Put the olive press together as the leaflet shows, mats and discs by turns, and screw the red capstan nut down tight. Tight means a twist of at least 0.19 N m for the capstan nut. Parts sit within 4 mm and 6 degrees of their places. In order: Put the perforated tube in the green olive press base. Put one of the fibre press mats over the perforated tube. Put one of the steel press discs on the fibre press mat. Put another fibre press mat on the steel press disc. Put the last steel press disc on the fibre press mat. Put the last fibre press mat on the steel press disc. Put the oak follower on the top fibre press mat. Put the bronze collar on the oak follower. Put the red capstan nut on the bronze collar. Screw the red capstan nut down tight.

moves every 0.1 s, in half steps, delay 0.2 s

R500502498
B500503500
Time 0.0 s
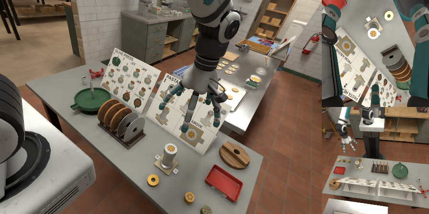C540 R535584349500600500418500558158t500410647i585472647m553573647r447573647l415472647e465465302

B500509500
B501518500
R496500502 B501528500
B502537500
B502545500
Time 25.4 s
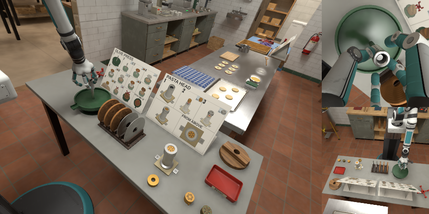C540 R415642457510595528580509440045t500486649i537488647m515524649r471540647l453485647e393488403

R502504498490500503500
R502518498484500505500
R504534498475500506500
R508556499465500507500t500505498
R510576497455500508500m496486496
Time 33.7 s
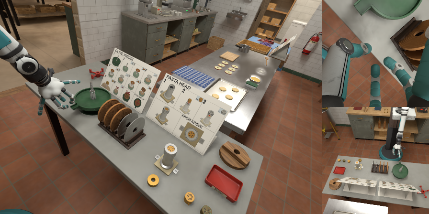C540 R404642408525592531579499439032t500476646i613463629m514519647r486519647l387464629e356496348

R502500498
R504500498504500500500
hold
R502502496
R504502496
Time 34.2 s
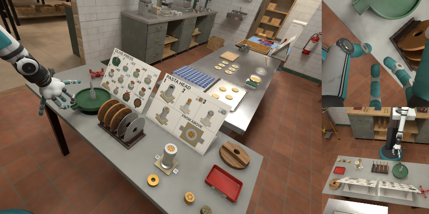C540 R405642408526591532579499439032t500476646i613463629m514519647r486519647l387464629e356497348

R506502499504498500500
R510502499
R516502499506498500500
R534502501510498497500
R554506500515500493500
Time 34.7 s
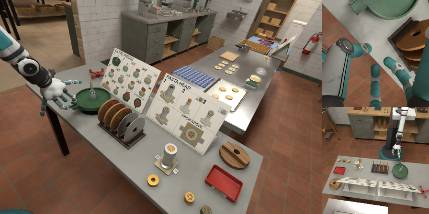C540 R406642408527590533579499439032t500476646i613463629m514519647r486519647l387464629e357497348

R584512505519500488500
R606518507524500482500
R607522511524500480500
R595524512522500482500
R567520512517498487500
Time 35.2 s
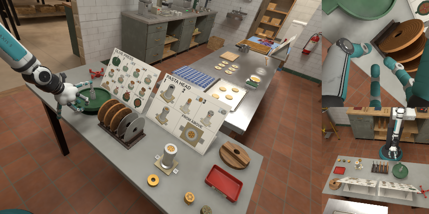C540 R424644410535582545579500439032t500476646i613463629m514519647r486519647l387464629e366505346

R540514507511498491500
R518506503
hold
hold
hold
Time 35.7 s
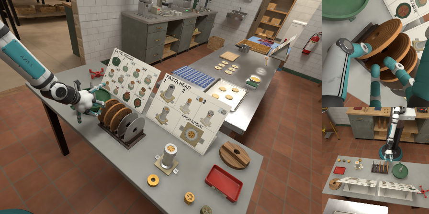C540 R440649413542572555580500440032t500476646i613463629m514519647r486519647l387464629e374516345

hold
hold
R498500500
hold
R498500500
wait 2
R502506502t500501501m499499500r501498500
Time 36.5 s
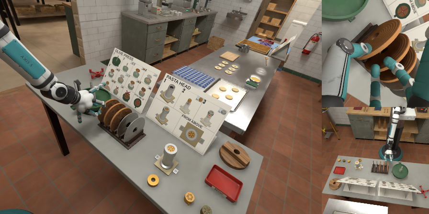C540 R440649413542572555580499440032t500476646i613463629m514519647r486519647l387464629e374516345

R507514509502502500500t500504501m497496500r503496500
R513526517t500505500r503496500
R516530521t500506500m497496500r503496500
R514526519t500506500m497496500r503496500
R511518513t500505500m497496500r503496500
Rt500506500m496495500r504495500
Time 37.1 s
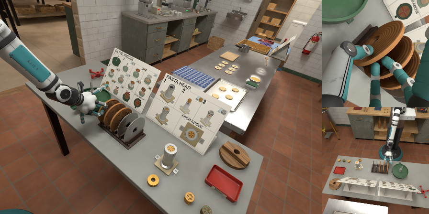C540 R442653417542572555580500439022t500481647i613463629m511515647r489515647l387464629e375522347

R500504500t500506500m496495500r504495500
Rm496495499r504495499
Rt500505497i499500501m497496497r503496497
Rt500512491i495502504m494490492r506491492l505501504
Rt500519487i494502505m491486489r509486489l506502505
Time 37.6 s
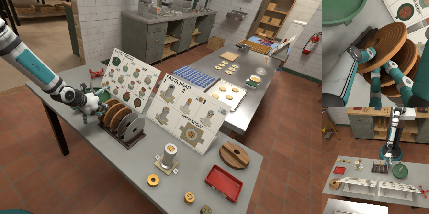C540 R444656419542572556579500439010t500487648i613463629m508511648r492511648l387464629e376525348

Rt500519487i494502505m491486489r510485489l506502505
Ri494502505r509486490l506502505
R500496498i494502505l506502505
R500486498i494502504l506502504
R500472498i494502504m492486490l506502504
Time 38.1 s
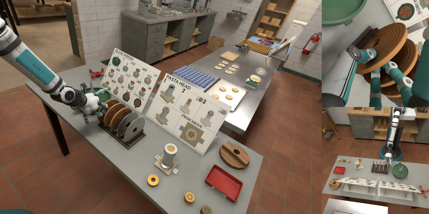C540 R444656419542572555579500439007t500489646i606466635m506510646r493510646l394466635e376525348

R498448498i494502504r508486490l506502504
R498428498504502502500i493502504l507502504
R494418501515514509500i493502504l507502504
R490422505527526516500
R481430512534532521500i496502502l505502502
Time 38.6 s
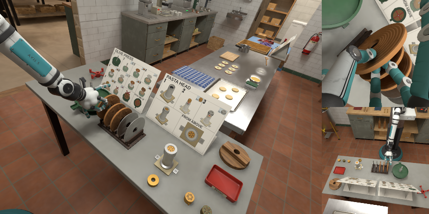C540 R444645419542571556579501439007t500489646i596469642m506510646r493510646l404469641e374517346

R475440516538536521500
R468448521540536521500
R462454527541536519500
R457460533541538519500
R451466538541538517500
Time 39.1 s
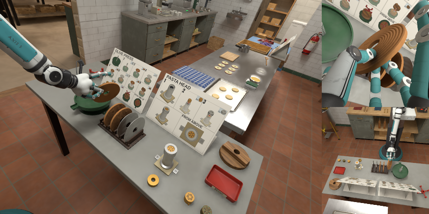C540 R439627423548561563556535425007t500489646i590471645m506510646r493510646l411471645e368504344

R446472542543536516500
R442482543543536514500i499500500m493485491r507486491
R440494545543536512500
R438502549545536510500
R438512547548536508500
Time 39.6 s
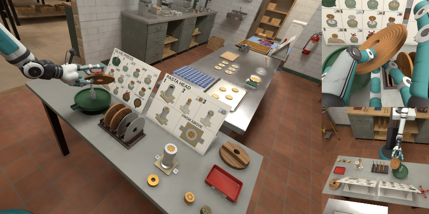C540 R426618433562545565521570432007t500489646i590471645m507510646r493510646l411471645e357502352

R440524545548534506500
R446534544548534504500
R451540540548532502500
R459544531544528500500
R470542520540524499500
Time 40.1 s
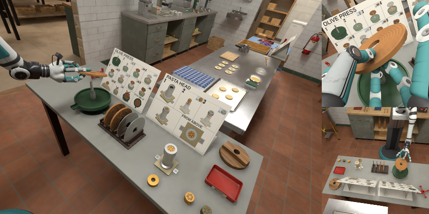C540 R411622446579523557498594465007t500489646i589471645m507510646r493510646l411471645e344517368

R483532511528516500500
R490520505518510499500
R496508502t500519487m494485490r506485491
hold
hold
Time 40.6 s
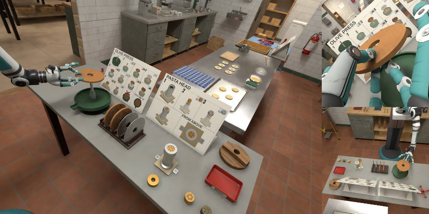C540 R404631451589508545493600496007t500489646i589471645m507510646r493510646l411471645e335536377

hold
hold
hold
R500498496
hold
R502500496
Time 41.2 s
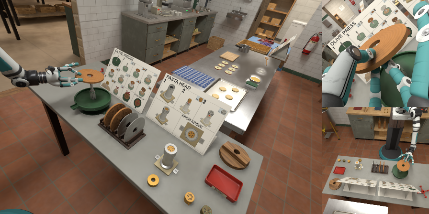C540 R404631452589507545494600496007t500488646i589471645m507509646r493509646l411471645e335537377

hold
hold
R500512496
R500526496
R502552496
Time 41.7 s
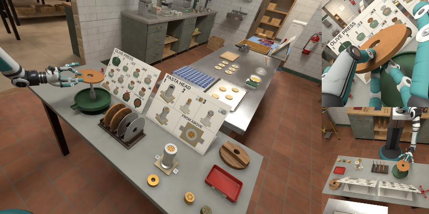C540 R404631452589507545494600496007t500488646i589471645m507509646r493509646l411471645e335537377

R502570496
R502584496
R500582498
R500568496498500504500m495485490r505485491
R500548496497500510500
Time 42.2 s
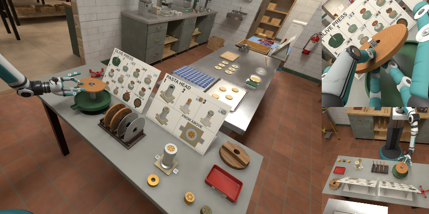C540 R405648451589507545494600496007t500488646i589471645m507509646r493509646l411471645e336551377

R500530498497498510500
R500522498495498508500
R500512498498500506500
hold
hold
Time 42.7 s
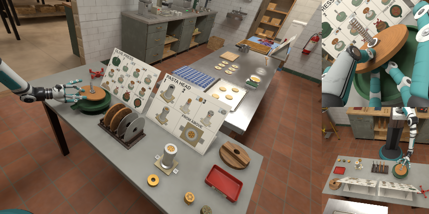C540 R405659451588514545487599493007t500488646i589471645m507509646r493509646l411471645e336560377

hold
R500498496t500510494m498492496r502493496
R498498496t500501500m500499500r500499500
Rt500499500m500501500r500501500
R496498496m500501500r499501500
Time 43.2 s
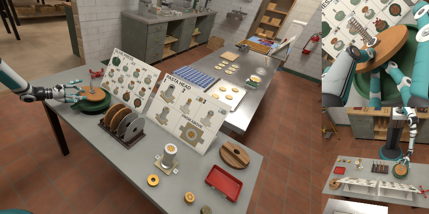C540 R405659451588515545486599493008t500487647i589471645m507509646r493509646l411471645e336560377

R489498491t500500499m501501500
R477496486t500500499i502499499r499501500l498499499
R460490475498498500500t500496499i503499499m503504499r497504499l497499499
R451478466494496500500t500492499i513496493m506507499r495506500l489496494
R476462454480486500500t500494500i516495490m505506500r496505500l487496492
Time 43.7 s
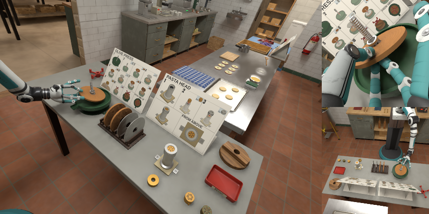C540 R401658449588515545486599493013t500485647i590471644m508512646r492511646l410471644e335558377

R512448447466476503500i515495490m503503501l487496492
R550448434458468503500i511496492l490497493
R570458426456464502500i507498494l492497494
R583472425458464503500l493498494
R586478427462466499500i503499497l495498496
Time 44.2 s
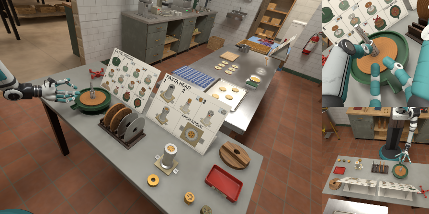C540 R402648436578529555489593465027t500478647i610464632m513518646r487517646l394466634e340535375

R588486429466466497500
R588490429466464493500i504499496
R590494431467462489500i503499497
R590496433467462487500
R590498435465460483500
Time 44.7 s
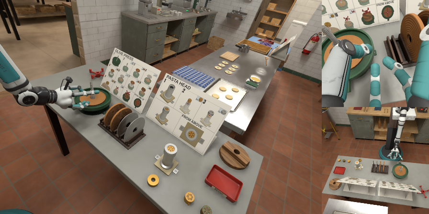C540 R424644418560548564509576435027t500478647i611464631m513517646r487517646l387463629e364518356

R590500435464460479500
R589502437462458475500
R589504441460458473500
R587510445458458470500
R582512453458460470500
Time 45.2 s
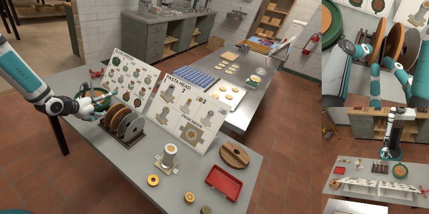C540 R448644401545560565548546425027t500478647i611464631m513517646r487517646l387463629e380515337

R571516464462466471500
R560516475468472475500
R540514483477480482500
R525506490485488489500
hold
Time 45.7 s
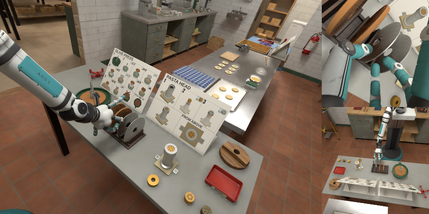C540 R468648391542571557577506436027t500478647i611464631m513517646r487517646l387463629e387521329

R502500500
R500500500500500500500
hold
hold
hold
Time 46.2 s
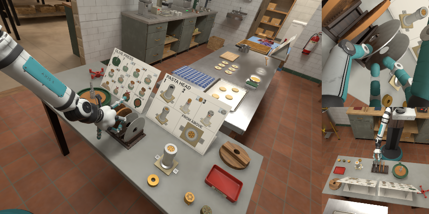C540 R470649390542572555579500439027t500478647i611464631m513517646r487517646l387463629e388523329

hold
R496500500
R494500501
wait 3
R504508504t500504500i502499498m498498500r502498500
R509516511t500505500m497496500r502497500
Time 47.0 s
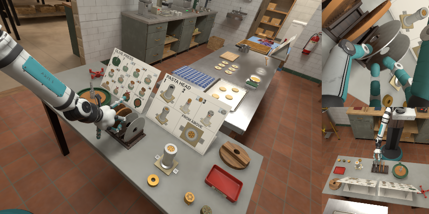C540 R469649390542572555579500439027t500478647i611464631m513517646r487517646l387463629e388523329

R513526517t500505500r502497500
R516530521t500505500i501500499m497496500r503497500
R514526519t500505500m497496500r503497500
R511518513t500505500m497496500r503497500
Rt500505500m497496500r502496500
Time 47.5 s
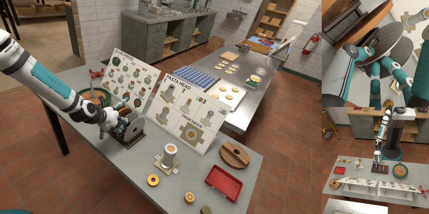C540 R472654394542572555579500439017t500484647i613463629m510514647r490514646l387463629e389529331

R500504500t500505500m497496500r502496500
Rt500505500m497495500r503496500
Rt500505500m496495501r503496500
Rt500500499m499499499r504496499
Rt500506497m495494496r504496497
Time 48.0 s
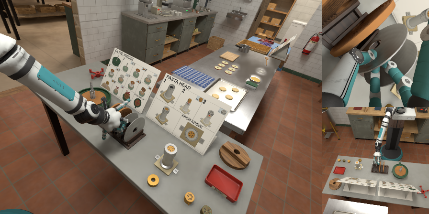C540 R474656396542572555579500439004t500492647i611464631m507508648r493509647l387463629e389533332

Rt500516490i499500501m490487490r509489492l502501502
Rt500524483i496501503m485481484r513484485l505502505
R498496498t500525481i493502506m484479481r514481483l507502506
R498488498i494502505l507502506
R498474498i494502505r514482484l506502505
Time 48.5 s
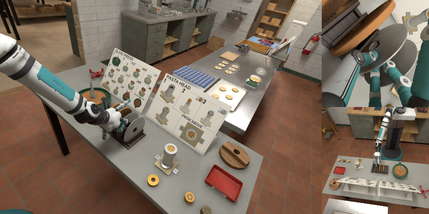C540 R474656396542572555579500439000t500494646i608465633m506507648r494507647l390464632e389533332

R498450498i495502504l506502505
R500426500
R498404500
R494394501
R487386507
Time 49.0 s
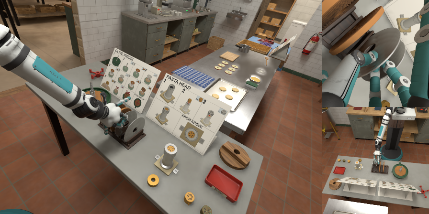C540 R474647396542572555579500439000t500494646i601467639m505507647r494507646l399467639e388525331

R479386514504502500500
R470396522515508509500
R462410527527516518500
R459428529536524525500
R455444530540526527500
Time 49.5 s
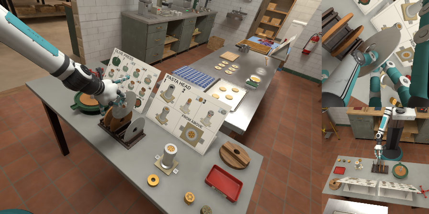C540 R470618399542571557577505437000t500494646i601468640m505507647r494507646l400467640e379504328

R451460536540528525500
R447468540538528523500
R444478542534526523500
R445488540532524521500
R445496540533524519500
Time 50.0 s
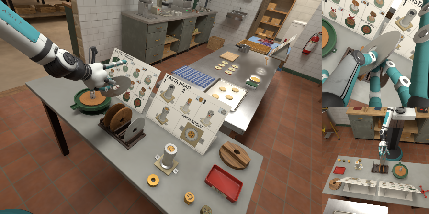C540 R456604410543558570552547429000t500494646i601468640m505507647r494507646l400467640e370493330

R442502541533524517500
R440508543531526515500
R440514545529526512500
R438518545531526511500
R436524547531528511500i499500501m486479482
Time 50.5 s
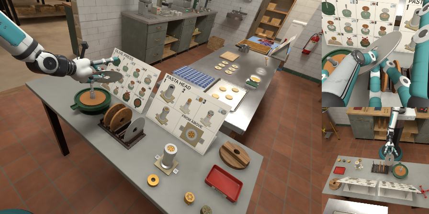C540 R443604421550546573529571436000t500494646i601468640m505507647r494507646l400467640e365493336

R434530549531530509500
R429536552534530505500
R427544554536532503500
R427550556538534501500
R429556554540534497500
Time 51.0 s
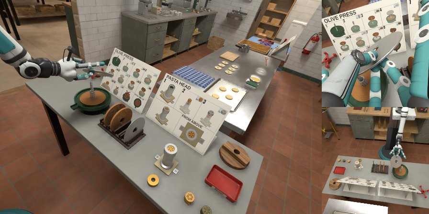C540 R426610434565531569507588454000t500494647i599468640m506506647r495507646l400467640e357502352

R432560551543534495500
R442558541541532495500
R455550532535526495500
R472534520526518496500
R483520511516510497500
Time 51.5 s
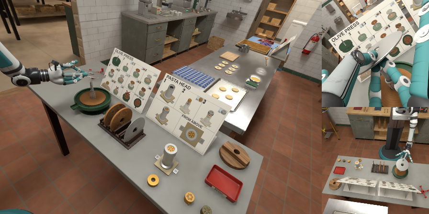C540 R409625448584508553499599487000t500493647i599468640m506506647r495507646l400467640e341528373

R492508503508504497500
hold
R502498498502500498500
hold
R500500498
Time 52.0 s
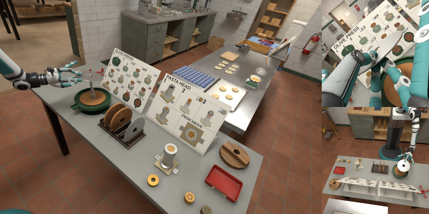C540 R405630451589500545500600500000t500493647i599468640m506506647r495508646l400467640e336540377

R500508496502500500500
R502518494504500500500
R507536491508500501500
R509550489508500501500
R505568488506500500500
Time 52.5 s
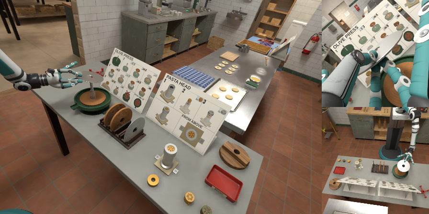C540 R406633451589500545499600501000t500493647i599468640m506506647r496508646l400467640e337544377

R500576494
R498570496
R500554498500498500500m484481483
R500538498500498502500
R500530496500500502500
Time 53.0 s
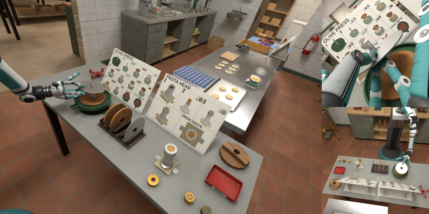C540 R407649450589499545499600504000t500493647i599468640m506506647r496508646l400467640e337560376

R500522498500500502500
R500518498500500502500
hold
R500502498
hold
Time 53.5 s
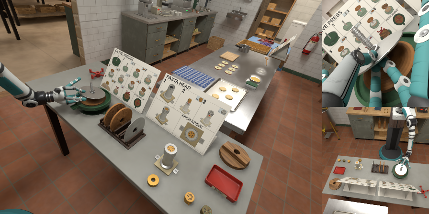C540 R407658450589502545496600503000t500493647i599468640m506506647r496508646l400467640e337567375

hold
hold
hold
R500496496
R502496494
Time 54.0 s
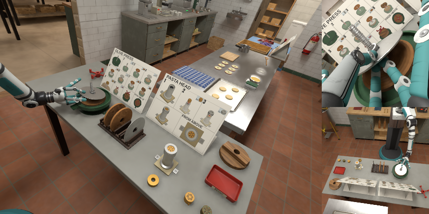C540 R407658450589502545496600503000t500493647i599468640m506506647r496508646l400467640e337567375

hold
hold
Rt500525482r513481483
hold
R500498498500500500500t500513492m492490493r507490493
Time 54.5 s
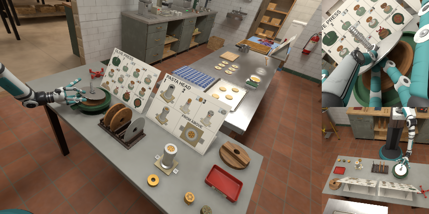C540 R407658449589502545496600503000t500493647i599468640m506506647r496508646l400467640e337567375

R498498498t500500499m499500500r500500501
Rt500500499m500501500r500501500
R496498496t500500499m500501499
R493498493r500500499
R483496489t500499500m500499499r499499499
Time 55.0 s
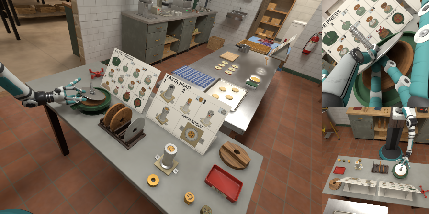C540 R407658449589503545496600503005t500491647i599468640m508508649r495510647l400467640e337566375

R468492479t500495500i501500499m502502499r497502499l499500499
R452488468496498500500t500492500i507498495m503505498r494505499l494498495
R461476463484492501500t500490500i508497494m505509497r492509498l492498494
R492464457464484503500t500489500i508497493m506511498r490510498l491497492
R526460452450476504500i505498495m504507500r494506500l493498494
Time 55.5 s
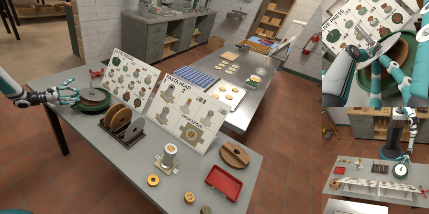C540 R399656445588504547496600500017t500485647i603467638m510512647r490515647l397466637e334561377

R549464444442470503500i506498494m502502501r499501501
R563472439440466501500
R571478438442464499500r502498501l496499496
R575484438446462496500
R577488438449458492500l496499496
